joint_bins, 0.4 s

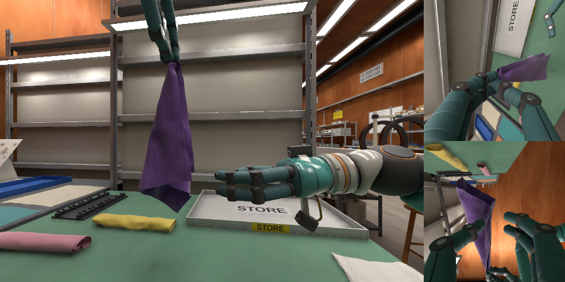R joints 42 35 -25 100 115 -55 -148, 451 16 189, 1 100 -9, -100 1 -1, 28, tips 0 -23 145, 12 22 147, -12 22 147. L joints 112 62 -54 114 -101 100 -101, 476 128 420, 70 -1 -71, -71 -9 -70, 0, tips 0 3 145, 12 -3 148, -12 -1 146. Torso joints 483. Base. Head 7 0. Camera 198 11 252, 99 12 0, 12 -99 0

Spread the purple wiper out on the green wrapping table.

128 128 128 128 128 128 128 58 128 128 128 128 128 128 128 128 128 128 128 128 128 128 128 128 0 128 128 128 128 128 128 128 128 128 128 128 128 128 128 128
